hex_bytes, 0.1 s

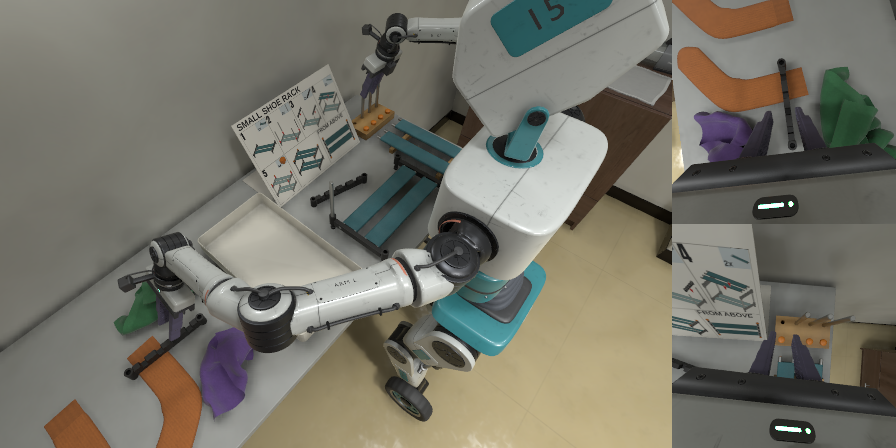R 96 765 1114, -25 94 24, 71 1 70, 30. L -422 862 318, -29 91 -28, -70 0 71, 42. Base. Camera 960, -2 81 58, 100 2 0

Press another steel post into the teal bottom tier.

86287A82C7F680B846C48800800800800800800AB7800800800
